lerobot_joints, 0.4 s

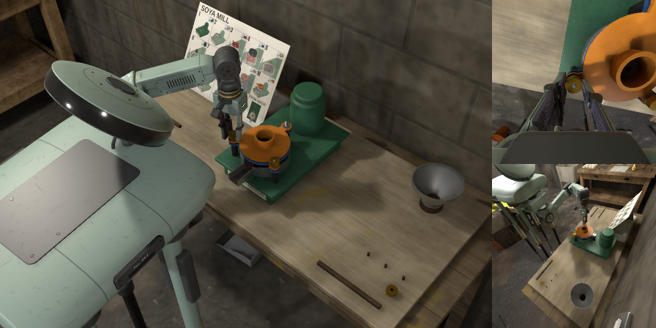R joints -80 106 66 121 63 102 125, 575 93 180, -1 0 -100, 13 -99 0, 27. Torso joints 589. Base. Camera -312 -705 1285, 53 45 -72, 61 -79 -5
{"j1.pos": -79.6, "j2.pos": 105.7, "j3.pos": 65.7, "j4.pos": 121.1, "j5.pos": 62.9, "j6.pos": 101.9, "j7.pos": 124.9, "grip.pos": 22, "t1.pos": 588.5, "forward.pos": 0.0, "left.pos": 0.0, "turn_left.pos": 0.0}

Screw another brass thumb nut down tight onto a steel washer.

{"j1.pos": -79.2, "j2.pos": 104.6, "j3.pos": 65.1, "j4.pos": 121.2, "j5.pos": 63.4, "j6.pos": 102.9, "j7.pos": 129.7, "grip.pos": 0, "t1.pos": 588.6, "forward.pos": 0.0, "left.pos": -0.2, "turn_left.pos": 0.0}
